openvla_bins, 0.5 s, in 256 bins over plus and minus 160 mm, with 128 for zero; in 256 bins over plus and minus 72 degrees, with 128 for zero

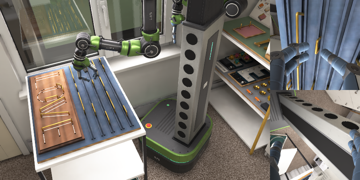R 309 -337 1622, 38 93 0, 69 -28 -67, 126, tips 0 -75 146, 12 74 147, -12 74 147. L -248 -69 1447, 33 63 70, -87 49 -3, 21, tips 0 20 145, 12 -19 146, -12 -18 146. Base. Camera 1754, -5 -75 -67

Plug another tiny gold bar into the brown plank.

128 128 128 128 128 128 255 128 128 128 128 128 128 128 128 128 129 132 132 128 128 128 33 128 124 128 128 131 128 128 131 128 128 128 128
